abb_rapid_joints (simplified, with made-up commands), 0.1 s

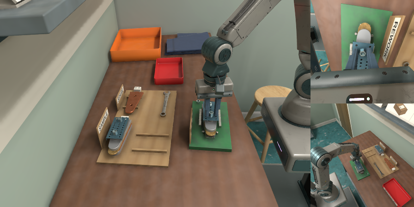R joints 23 11 46 122 -10 50 -68, 425 129 86, 1 0 -100, 99 13 1, 21. Torso joints 383. Base. Camera 525 822 617, 11 -81 -58, -99 -8 -7
MoveAbsJ [22.5,11.3,46.2,121.6,-10.5,50.4,-67.9], v10, fine, tool0;
g_MoveTo 20.6;
Set_torso [383.2];
Set_base [0.0,0.0,0.0];

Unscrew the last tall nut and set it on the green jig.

MoveAbsJ [17.9,10.7,40.9,121.5,-8.9,50.4,-41.1], v300, fine, tool0;
g_MoveTo 21.2;
